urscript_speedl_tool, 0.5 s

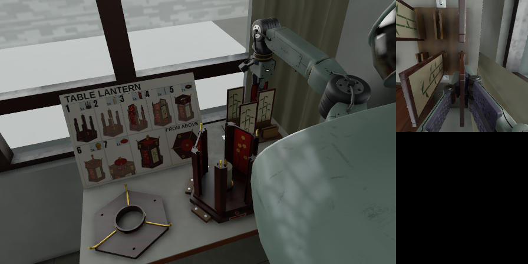R 209 527 888, 0 100 0, -29 0 96, 4. Base. Camera 653, -3 62 79, 100 4 0

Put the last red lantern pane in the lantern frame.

speedl(in_tool([0.007, -0.006, -0.168, 0.00, 0.00, 0.00]), a=5)
rq_move(254)
set_base([0.000, 0.000, 0.000])
